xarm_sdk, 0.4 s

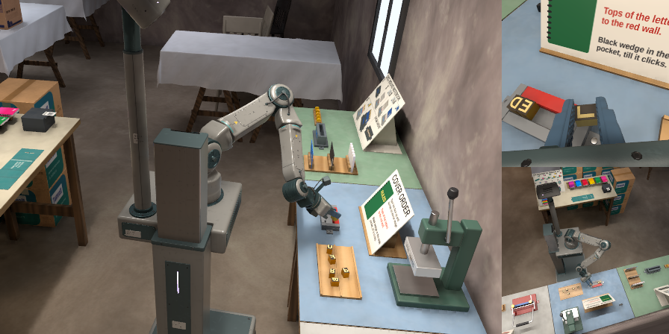R 197 -472 82, 43 -68 -60, -84 -54 1, 23. Base. Camera -1305 -346 1107, 86 11 -50, 16 -99 6
arm.set_servo_cartesian([196.7, -472.1, 82.3, 179.5, -53.2, -57.1])
arm.set_gripper_position(178)
base.move(0.0, 0.0, 0.0)

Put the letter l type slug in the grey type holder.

arm.set_servo_cartesian([226.5, -466.0, 81.7, 178.7, -53.3, -27.4])
arm.set_gripper_position(92)
base.move(0.1, 0.0, 0.0)
